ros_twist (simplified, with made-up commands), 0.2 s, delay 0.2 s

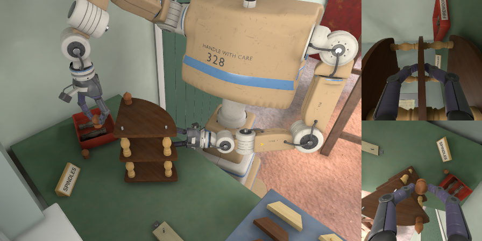R 462 -301 294, 0 0 -100, -4 -100 0, 22, tips 0 -21 146, 0 18 146. L 304 -179 137, 36 -93 1, 0 -1 -100, 5, tips 0 11 145, 0 -11 145. Base. Camera 870 202 802, -67 -35 -66, -46 89 0

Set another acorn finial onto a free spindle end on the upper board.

right_twist: {linear: {x: -0.109, y: 0.221, z: 0.059}, angular: {x: 0.03, y: 0.00, z: 1.27}}
right_gripper: {position: 0.008}
right_thumb: {thumb_x: 0.000, thumb_y: 0.000, thumb_z: 0.000}
right_index: {index_x: 0.000, index_y: 0.000, index_z: 0.000}
left_twist: {linear: {x: 0.000, y: 0.000, z: 0.000}, angular: {x: 0.00, y: 0.00, z: 0.00}}
left_gripper: {position: 0.000}
left_thumb: {thumb_x: 0.000, thumb_y: 0.000, thumb_z: 0.000}
left_index: {index_x: 0.000, index_y: 0.000, index_z: 0.000}
cmd_vel: {linear: {x: 0.000, y: 0.000}, angular: {z: 0.00}}
